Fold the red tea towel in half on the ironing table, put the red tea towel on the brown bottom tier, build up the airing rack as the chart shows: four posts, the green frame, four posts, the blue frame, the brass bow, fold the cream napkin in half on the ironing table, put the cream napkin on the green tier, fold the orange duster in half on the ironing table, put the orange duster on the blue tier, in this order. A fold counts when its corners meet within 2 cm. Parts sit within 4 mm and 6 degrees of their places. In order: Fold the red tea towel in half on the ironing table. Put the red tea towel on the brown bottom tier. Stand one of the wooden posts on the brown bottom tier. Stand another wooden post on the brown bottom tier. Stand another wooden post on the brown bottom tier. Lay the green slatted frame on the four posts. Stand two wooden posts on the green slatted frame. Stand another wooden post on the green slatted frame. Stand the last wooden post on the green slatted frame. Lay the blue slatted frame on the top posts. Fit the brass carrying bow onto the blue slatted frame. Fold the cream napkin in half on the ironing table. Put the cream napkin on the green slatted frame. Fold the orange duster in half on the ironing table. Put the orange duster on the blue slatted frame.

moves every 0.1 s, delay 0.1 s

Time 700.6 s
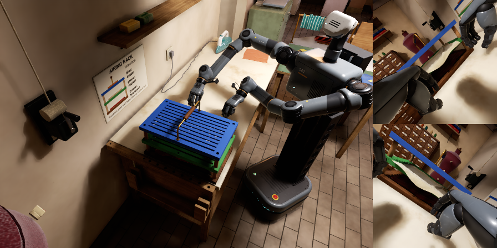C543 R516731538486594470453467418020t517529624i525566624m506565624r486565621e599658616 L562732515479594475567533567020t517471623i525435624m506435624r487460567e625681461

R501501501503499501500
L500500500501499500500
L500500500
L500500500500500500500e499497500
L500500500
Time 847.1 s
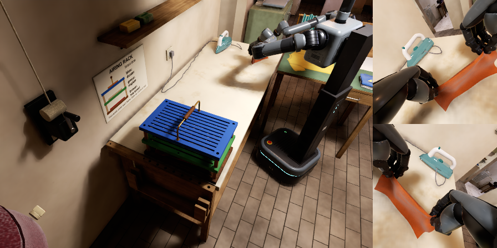C543 R681735743507599491427511568000t517544621i524556624m506554624r487550621e784664723 L648735715508599492556489418000t518445620i526431624m506436624r486438621e623680614

R493508508498500498500e487499502 L492508508498500498500e501497508
R493508509498500498500 L492508507498500498500
R492507509498500498500 L492507508497500498500
R493508508498500498500 L493507508497500498500
R493508509498500498500 L493507508498500498500
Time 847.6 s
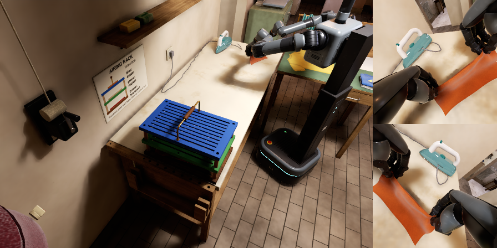C543 R677740748511599487428517567000t517544621i524556624m506554624r487550621e776665723 L644740719512598486555482418000t518445620i526431624m506436624r486438621e624679619

R493507508498500498500 L493507508498500498500
R493507508498500498500 L492508508498500498500
R493507508497500497500 L492508508498500498500
R492507508 L492507508498500498500
R492507509498500498500 L492507509497500498500
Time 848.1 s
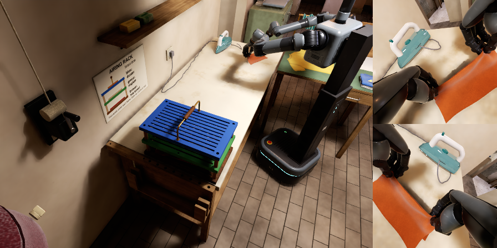C543 R673744752515597482428523566000t517544621i524556624m506554624r487550621e768667723 L640744724516597482554476419000t518445620i526431624m506436624r486438621e627680623

R493507509497500497500 L492507509497500498500
R493507509497500497500 L492507508497500498500
R492507509498500498500 L492507508497500497500
R492507509498500498500 L492506509498500497500
R492506509497500498500 L492506509498499498500
